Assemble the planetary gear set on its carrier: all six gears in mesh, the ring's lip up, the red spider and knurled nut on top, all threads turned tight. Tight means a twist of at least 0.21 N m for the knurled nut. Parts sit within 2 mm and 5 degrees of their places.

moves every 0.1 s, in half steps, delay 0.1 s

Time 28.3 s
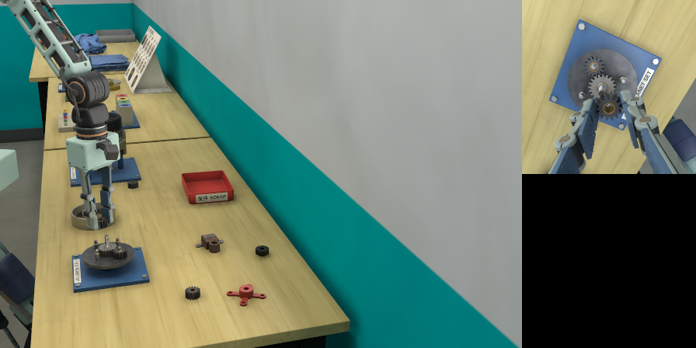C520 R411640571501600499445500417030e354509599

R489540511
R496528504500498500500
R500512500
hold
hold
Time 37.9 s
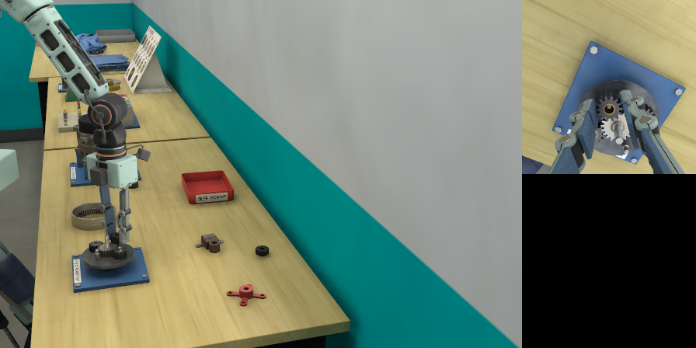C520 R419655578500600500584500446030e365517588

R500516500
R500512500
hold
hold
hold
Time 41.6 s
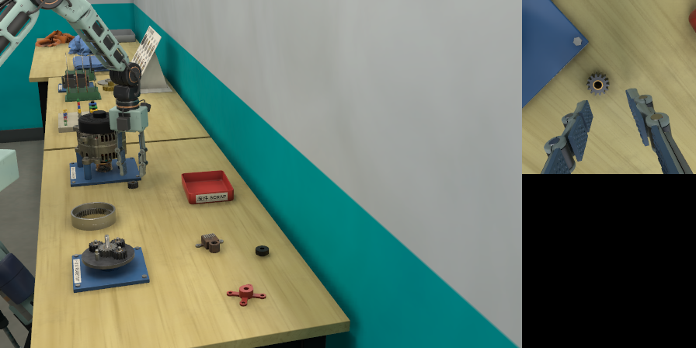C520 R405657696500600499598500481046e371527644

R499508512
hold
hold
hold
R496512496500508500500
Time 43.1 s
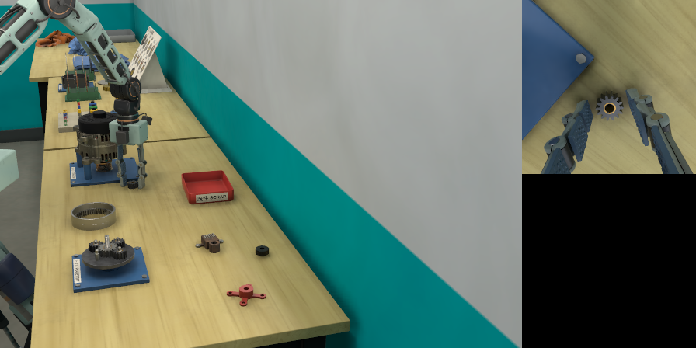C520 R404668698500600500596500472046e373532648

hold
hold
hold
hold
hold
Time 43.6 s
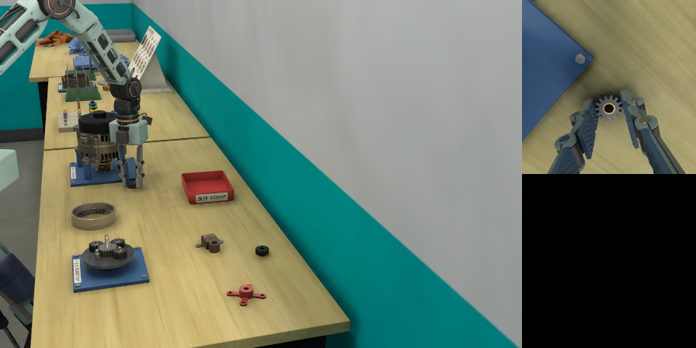C520 R404668698500600500596500472030e373532648

hold
R500486494
R501474482
R502464456
R502460428500502500500
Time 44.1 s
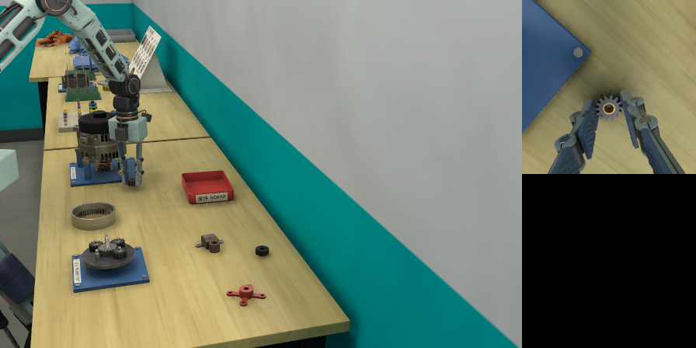C520 R404664695500600500596500472030e372530646

R503462408500506500500
R503468398498506500500
R506474394498506502500
R504476390498506502500
R506478390498506500500
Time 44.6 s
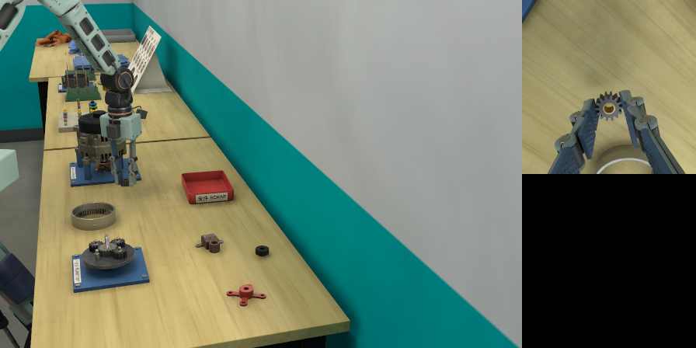C520 R405655666500600500594500466030e365517627

R506480392498508500500
R506482392498508502500
R506482392498506500500
R504484390500508500500
R502484390500508500500
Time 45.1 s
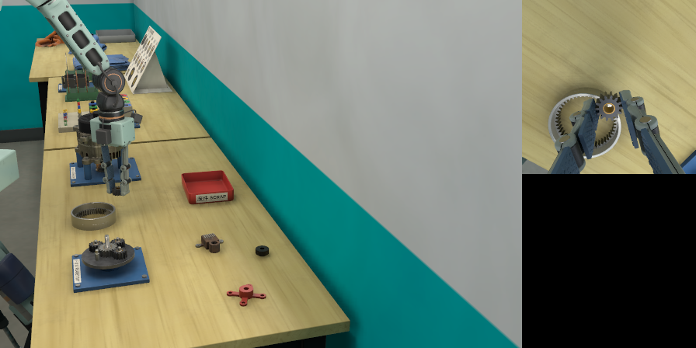C520 R406650636501600500592500460030e357510612

R504484390498508500500
R504484392498508500500
R502484390498508502500
R502484390498508502500
R502484390498508500500
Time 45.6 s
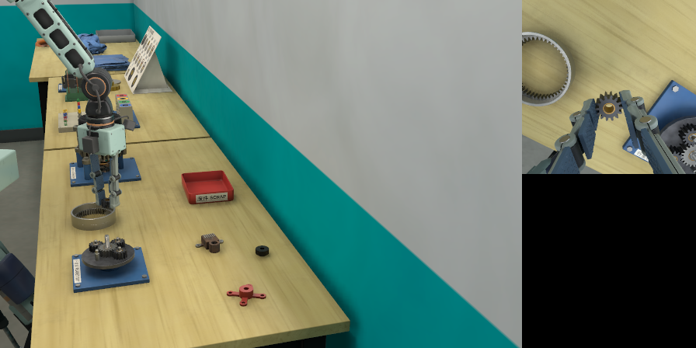C520 R407645606500600500588500453030e351508601

R504486392498506500500
R504486390498506500500
R506488392498506500500
R510488392498506500500
R513496399498506500500
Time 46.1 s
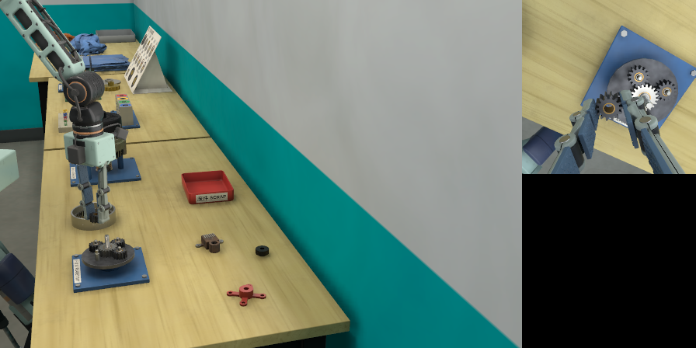C520 R408642576500600500586500448030e349508592

R516512419
R517528445498504500500
R511532473
R504526492
R500514500
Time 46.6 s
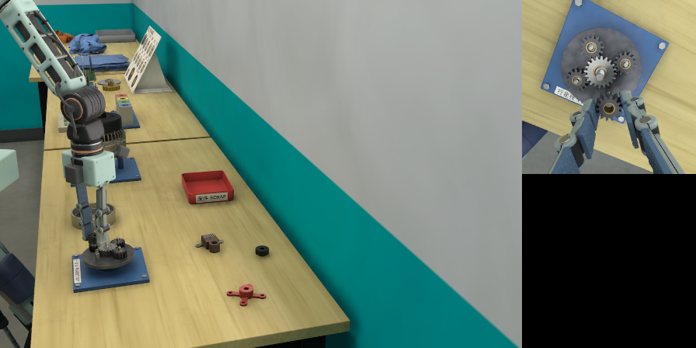C520 R411648563500600500584500446030e356513585

hold
hold
hold
R502506502
R502512502500498500500
R500518500e514508501
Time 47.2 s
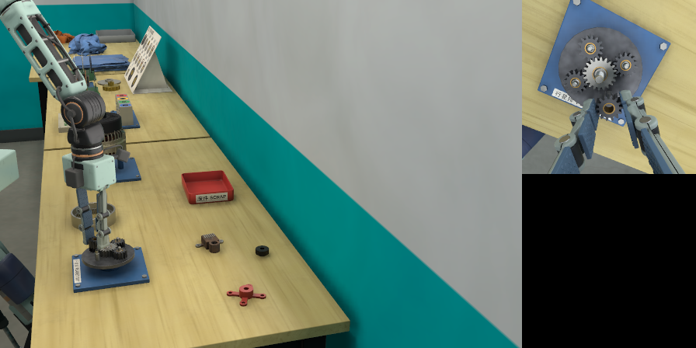C520 R411650563500600499584500446030e357514584

R500518500
R500516500
R500516500
R500518500
R500520500
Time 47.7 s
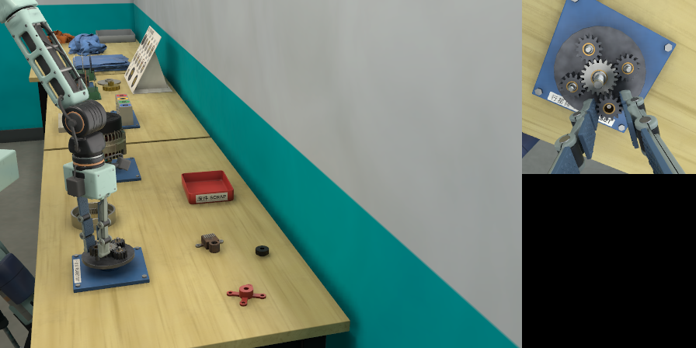C520 R411655563500600500585500447030e361516584

R500516500
R500512500
hold
hold
hold
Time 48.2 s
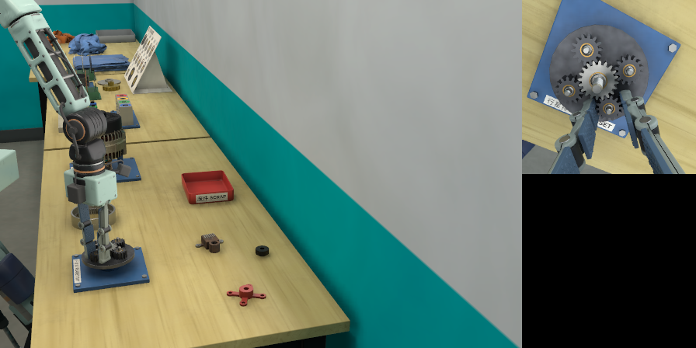C520 R411657563500600499585500447030e362517583

R500500500500500500511
hold
hold
hold
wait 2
R500486500
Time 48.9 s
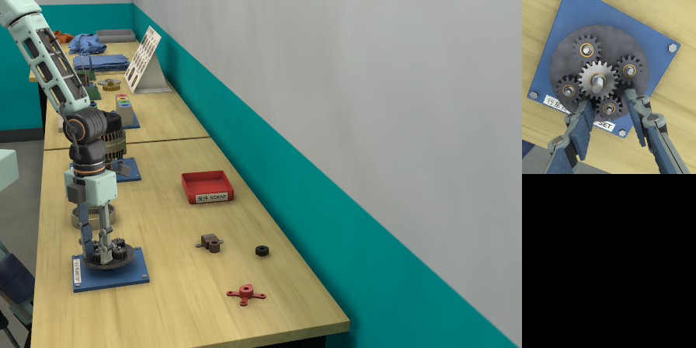C520 R411657563500600499585500447041e362517583

R500470502
R500446504
R495432512
R488438535
R483456563502500500540
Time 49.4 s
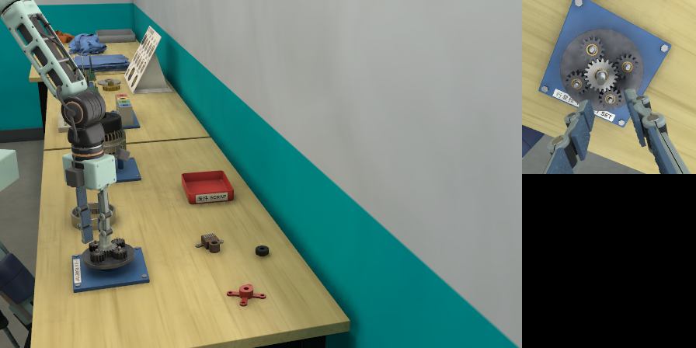C520 R411645565501600499585499447041e353510589

R477478587502500500540
R471498599500500502540
R468510604500500502540
R468516604502500500540
R467520602502498500540
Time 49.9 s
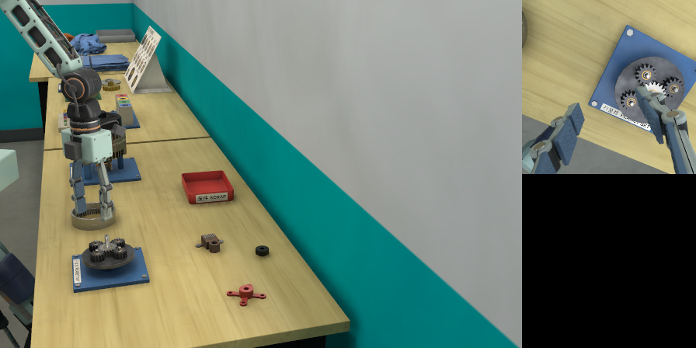C520 R404642590500600499585499447082e345506600

R467522602502498500540
R469526602502500500529
R471530599
R473532599
R473534597
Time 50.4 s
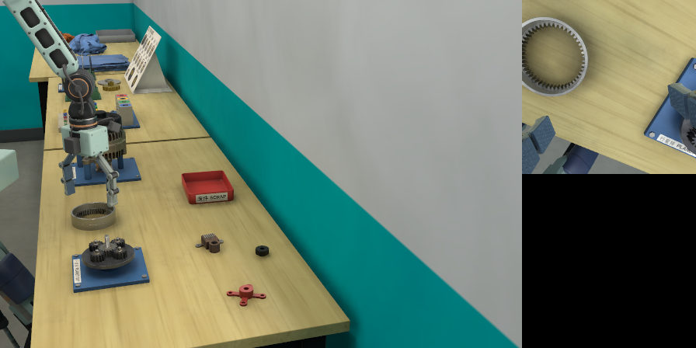C520 R395649618500600499585499447132e348506608

R478534585502498500500
R484534569
R492528544
R497522522
R500510508
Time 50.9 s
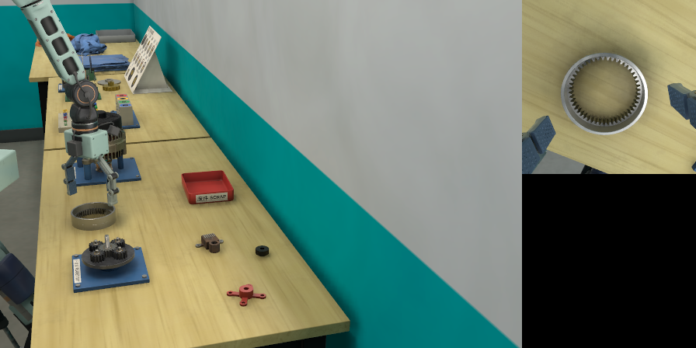C520 R390657635500600499585499448132e355509615

hold
R500500500
hold
R500502500
R498514500
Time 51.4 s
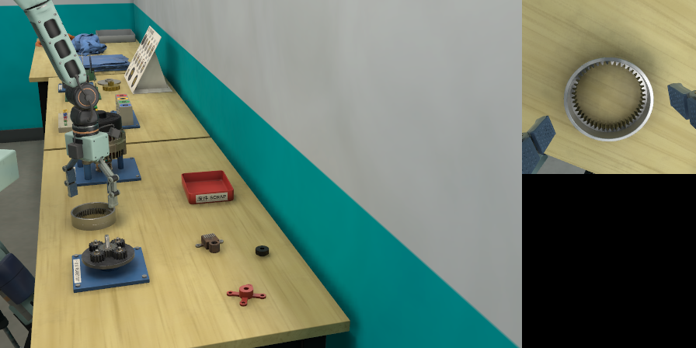C520 R390659636500600500585500448132e356510616

R498530498
R498538498
R500536500
R500526500
R500518500
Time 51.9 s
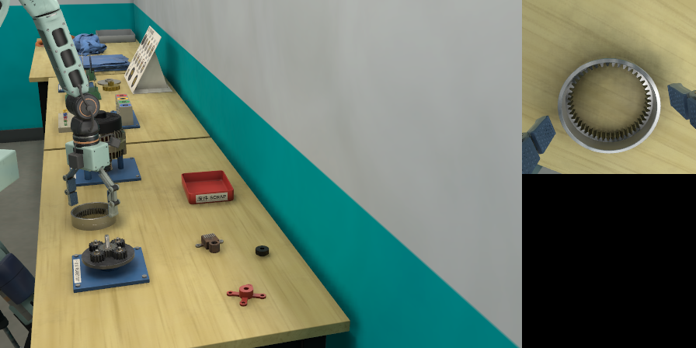C520 R390667636500600500585500448132e364515620

hold
hold
hold
R500500500500500500468
hold
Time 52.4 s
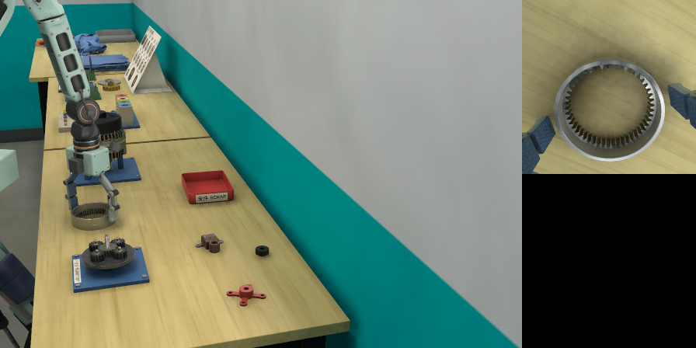C520 R390668636500600500585499448132e365515621

hold
hold
hold
hold
hold
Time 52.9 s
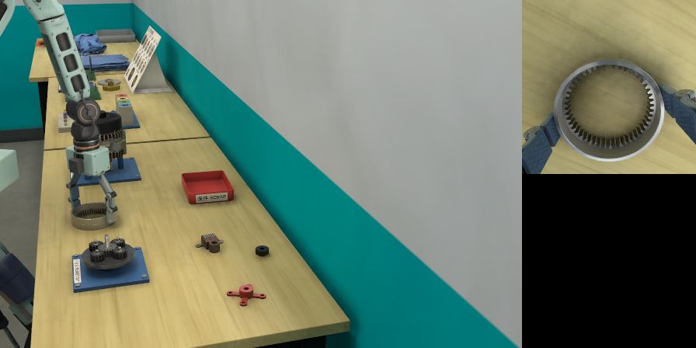C520 R390668636500600500585499448113e365515621

hold
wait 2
R502488496
R505476488
R512460469
R521450447
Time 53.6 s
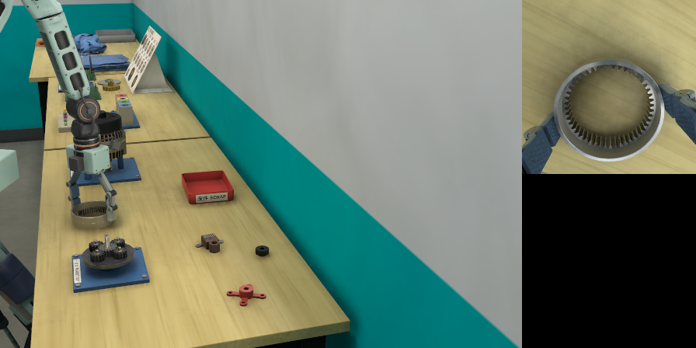C520 R391665634500600500585500448113e361513616

R528452425500498500500
R535458414
R537462410500498500500
R537462410500496500500
R537460412
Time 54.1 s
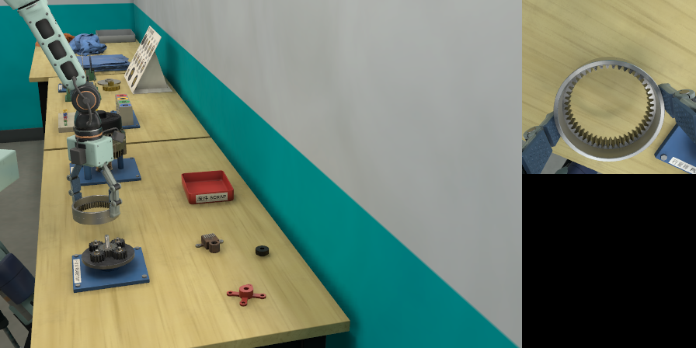C520 R399654613500600501586501449113e353509601

R535456412498498500500
R535456412
R535458412498498500500
R535464410498496500500
R535474410
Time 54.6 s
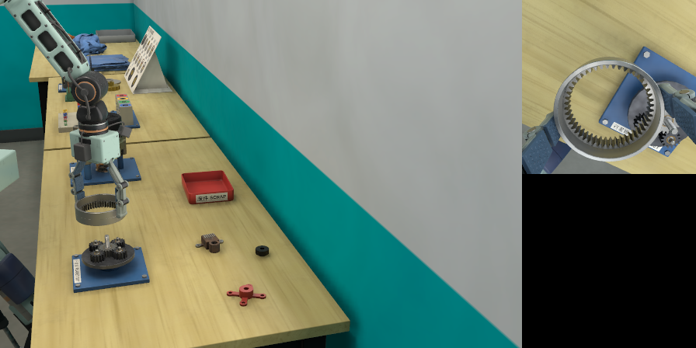C520 R409643588499600501588501452113e350508593

R532492418
R528510431
R516530457498498498500
R507542482
R502536496
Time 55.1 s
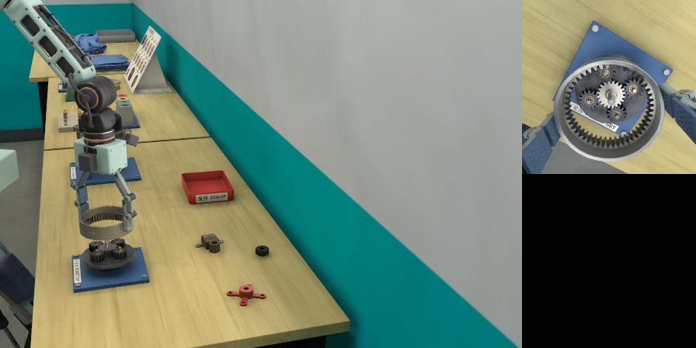C520 R416646571500600501589500454113e357513585

R500524500
R500510502
R498500502
hold
hold
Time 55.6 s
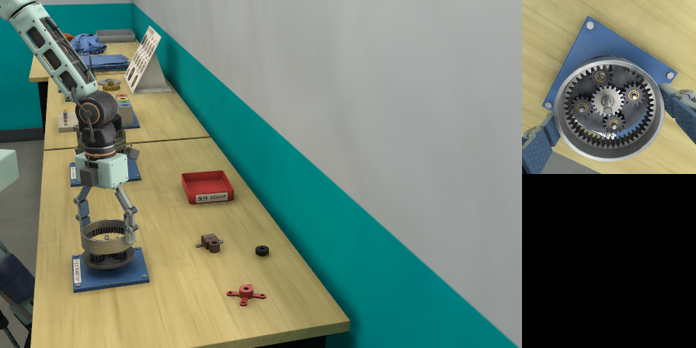C520 R416650571500600500589500454113e359515584

R498502500
R498508500500502500500
R498514500
R500514502
R500514502
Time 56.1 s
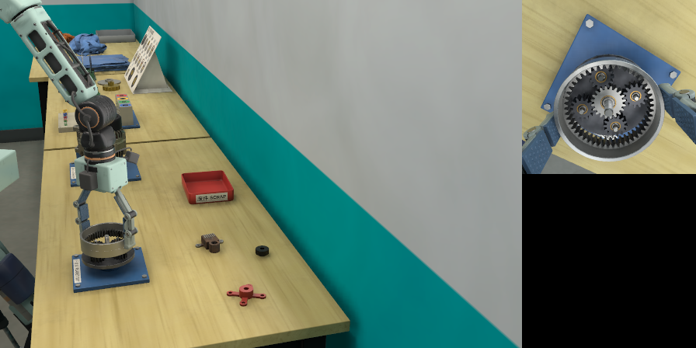C520 R415654571500600500588500453113e361516583

R500516500
R500514500
R500508500
hold
hold
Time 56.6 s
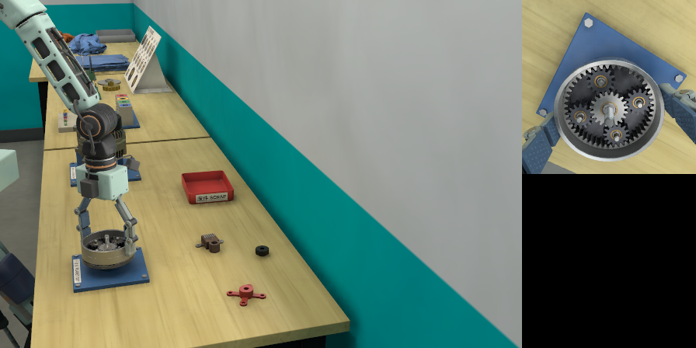C520 R415657571500600500588500453113e363518582

hold
R500500500500500500513
hold
hold
hold
hold
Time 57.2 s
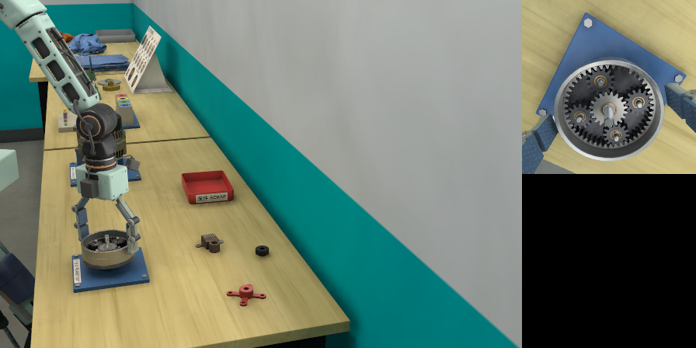C520 R415657571500600500588500453126e363518582

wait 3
R498492500
R500482500
R500468500
R500462500
R500468500
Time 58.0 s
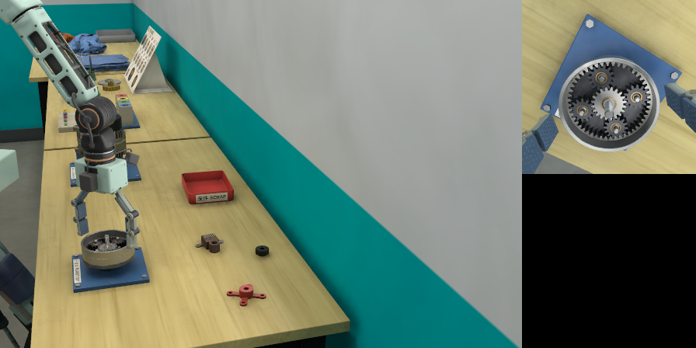C520 R415652571500600500588500453126e361516583

R500480500
R500492500
hold
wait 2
B501498504
B503494515
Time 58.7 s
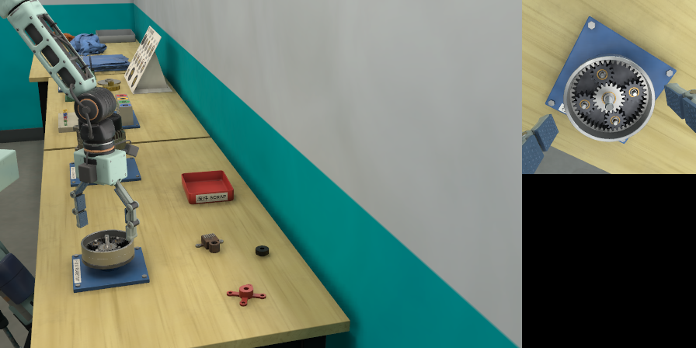C520 R415649571500600500588500453126e358514585

B507487531
B510481547
B513476558
B515474566
B516473568
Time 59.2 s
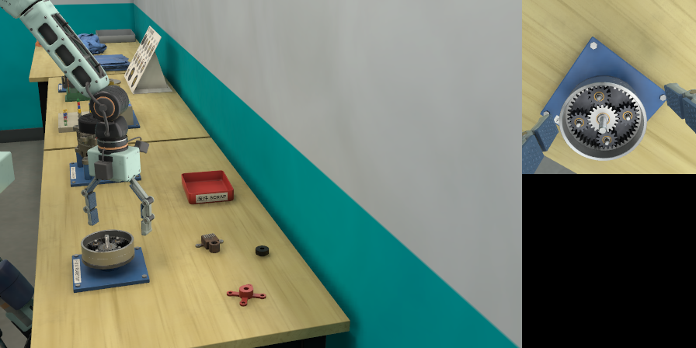C520 R424649578500600500594500467126e366514583

B515473567
B514476560
B511481549
B508486536
B504492519
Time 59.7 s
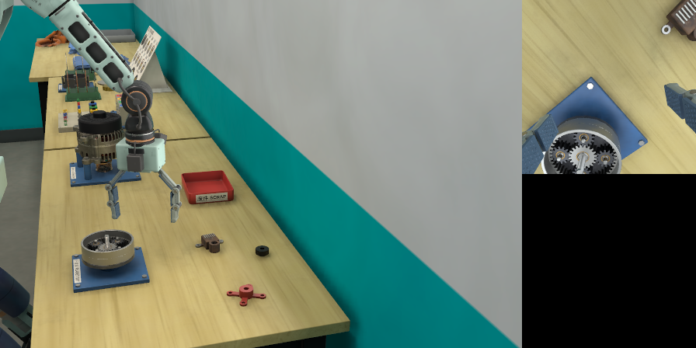C520 R435649591500600500599500489126e376514582

hold
hold
hold
hold
hold
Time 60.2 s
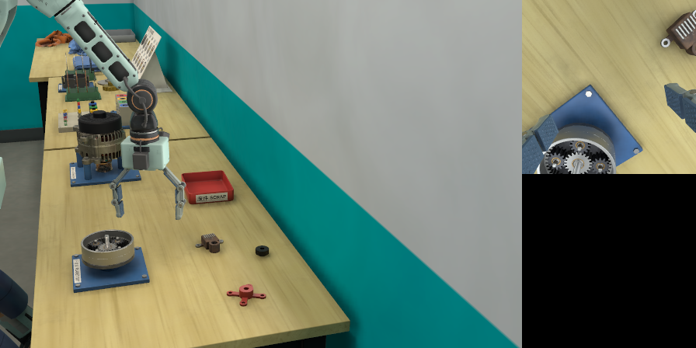C520 R435649592500600500600500491126e377514582

R504490496
R511480491500498500500
R532478472500492500500
R554484455500484500460
R569496442500478500460
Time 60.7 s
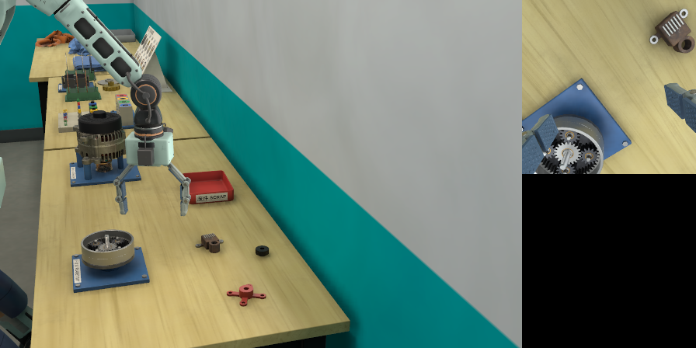C520 R442645586500600500600500497125e378515579

R575506436500474500460
R580516434500470500460
R580520434498468500460
R580518434498468498460
R580516434498466498470
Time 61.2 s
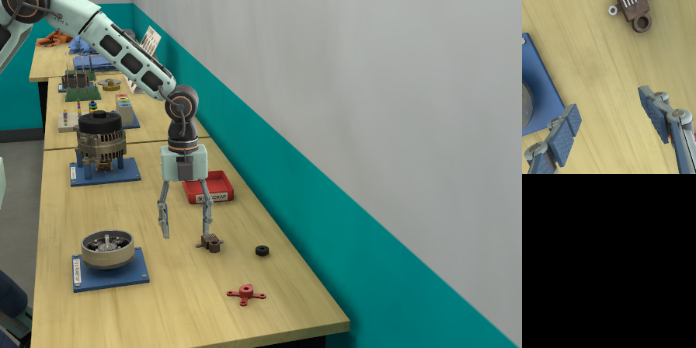C520 R461648570499600500598501522067e389524570

R579516436500466498500
R579516436500468498500
R579520436498472498500
R577526440498474498500
R567528451500478498500
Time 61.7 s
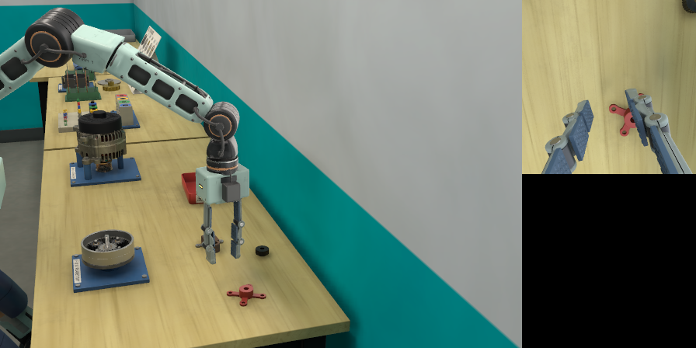C520 R484653551499600500586501552044e405548558

R552528461500484498500
R533524474498490498500
R519518487498494498500
R508508496
hold
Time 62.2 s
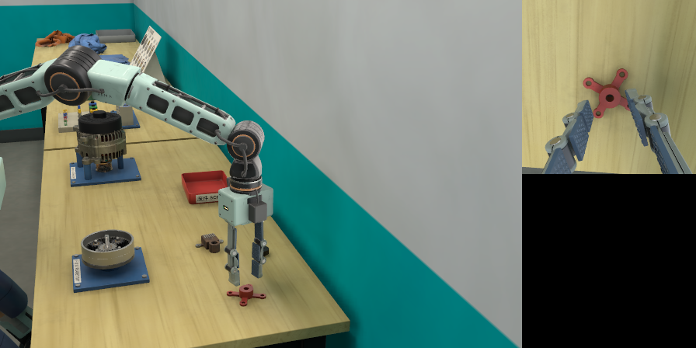C520 R492659544500600500580500560044e410561556

hold
hold
R500512500
R500524500
R500532500
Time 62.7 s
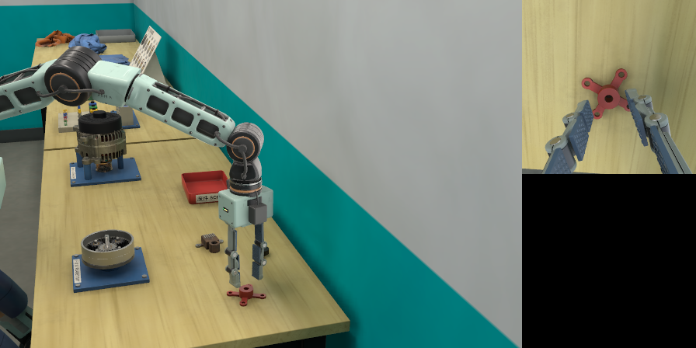C520 R493661544500600500580500559044e411562556

R500532500
R500524500
R500514500
R500506500
hold
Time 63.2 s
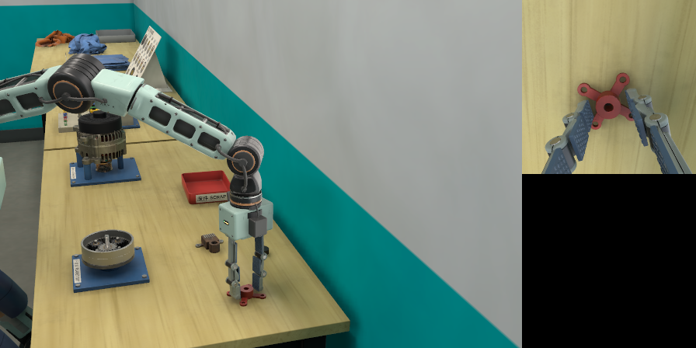C520 R493667544500600500580500559044e412565556

R500500500500500500471
hold
hold
hold
hold
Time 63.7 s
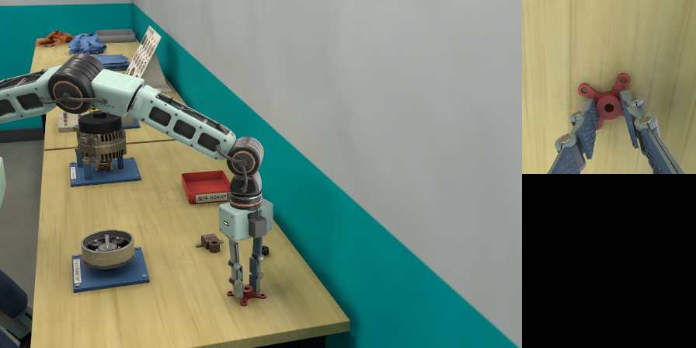C520 R493667544500600500580500559029e412565556

hold
hold
hold
R494486502
R484472505500502500500
R459460514500504500500
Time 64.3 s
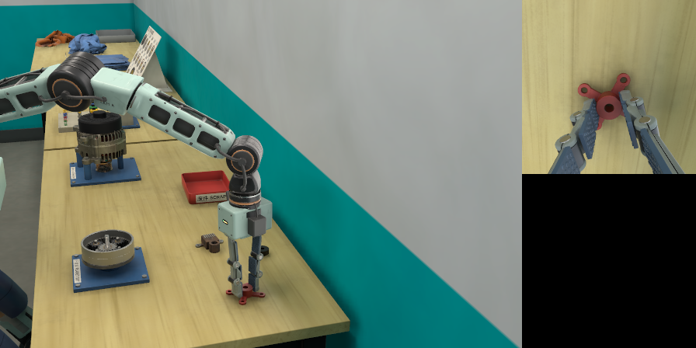C520 R491664545500600500581500559029e410561556

R431456522500508500500
R408458529500510500500
R398462533502512502500
R396468535502514502500
R396466535502516502500
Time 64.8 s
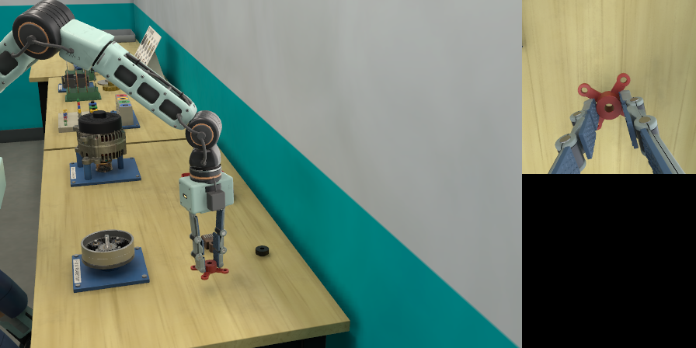C520 R467654553501600499586499551029e394534558

R398460533502516502500
R400456533502516504500
R400458535502514504500
R400462537500514502500
R396470537500514502500
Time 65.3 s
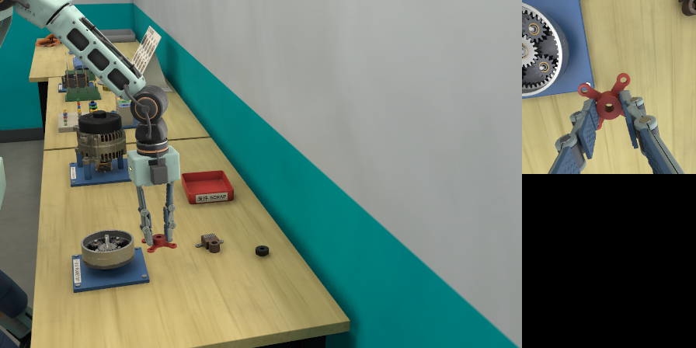C520 R440643562501600499593499538029e373515567

R398480537502514502500
R406492531502510502500
R419500526502508504500
R445506519
R469510510500502502500
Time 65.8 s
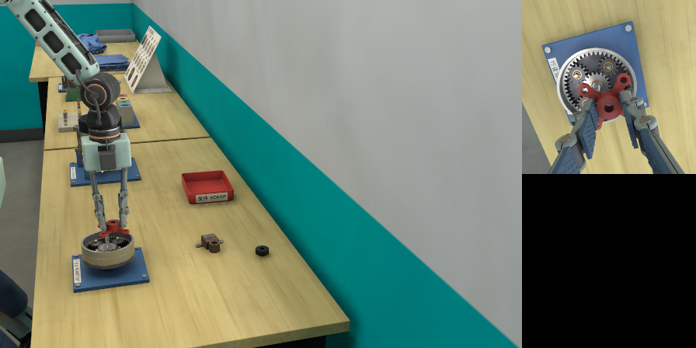C520 R417641570500600500596500529029e358506575

R490508505
hold
hold
hold
R498504500
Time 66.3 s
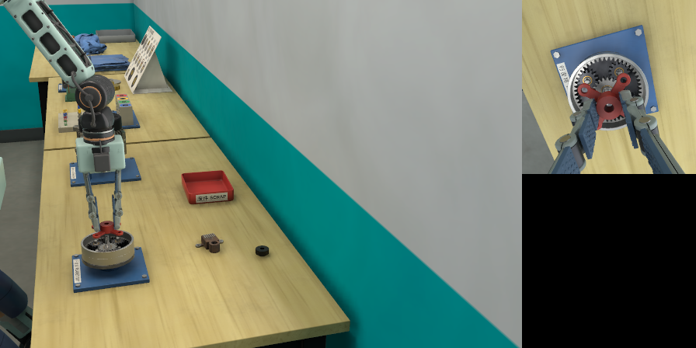C520 R416642570500600500596500529029e358506576

R496512500500502500500
R498514500
R500510500
R500508500
R500506500
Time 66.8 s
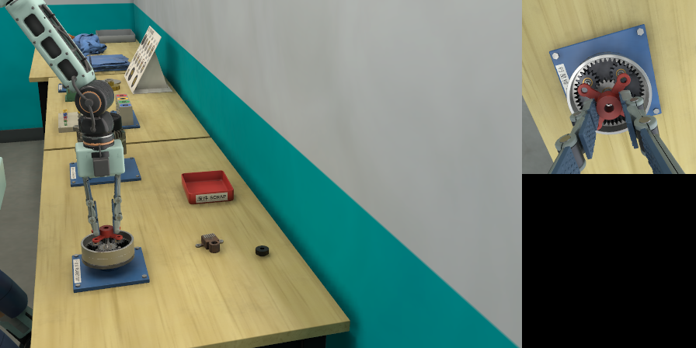C520 R415645570500600500596500528029e360507575

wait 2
R500500500
hold
R500502500
R500508500
R500516500
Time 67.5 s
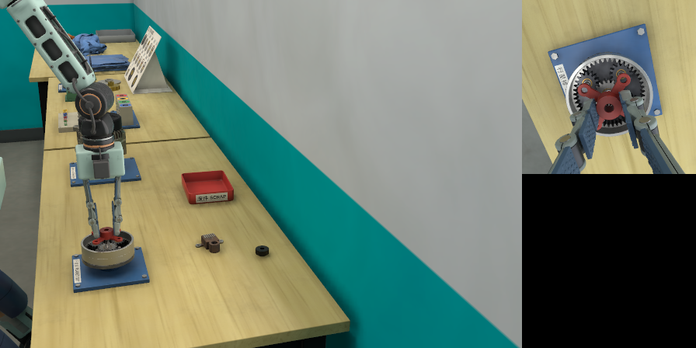C520 R415647570500600500596500528029e361508574

R500520500
R500518502
R500516500
R500514500
R500508500
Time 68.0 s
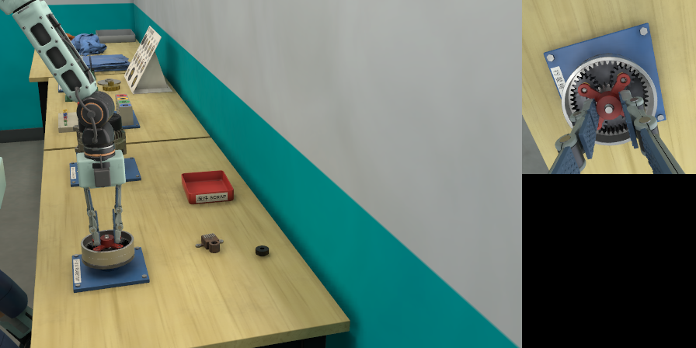C520 R415652570500600500596500528029e365509572

R500502500
hold
hold
R500500500500500500512
hold
hold
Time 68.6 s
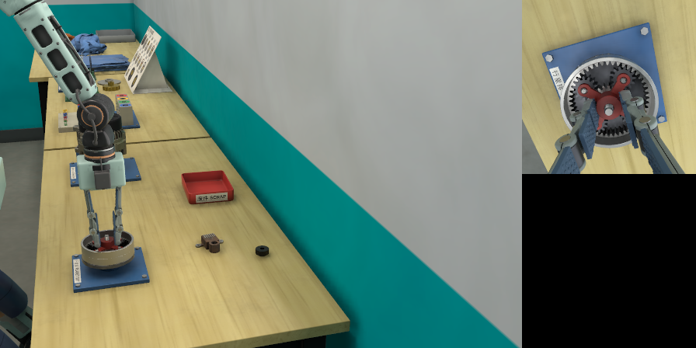C520 R415652570500600499596500528032e366510572

hold
hold
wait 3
R500488500
R502474500
R510460503
